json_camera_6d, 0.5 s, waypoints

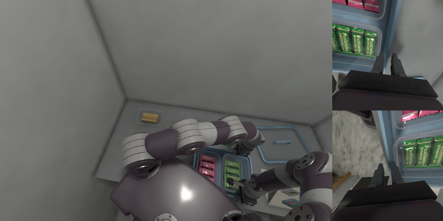R 371 446 701, -4 71 70, 22 -68 70, 22. L 427 251 838, 2 54 84, 23 -82 53, 23. Base. Camera 936, 0 -56 -83
{"right": {"position": [0.371, 0.446, 0.701], "rotation": [-0.974, -0.182, 0.134, 0.223, -0.681, 0.697], "gripper": 0.022}, "left": {"position": [0.427, 0.251, 0.838], "rotation": [-0.973, -0.186, 0.139, 0.231, -0.818, 0.526], "gripper": 0.023}, "base": [0.000, 0.000, 0.000]}

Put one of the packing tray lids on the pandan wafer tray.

{"right": {"position": [0.358, 0.433, 0.700], "rotation": [-0.976, -0.170, 0.137, 0.218, -0.703, 0.678], "gripper": 0.024}, "left": {"position": [0.406, 0.248, 0.831], "rotation": [-0.975, -0.181, 0.130, 0.223, -0.809, 0.543], "gripper": 0.024}, "base": [0.000, 0.000, 0.000]}
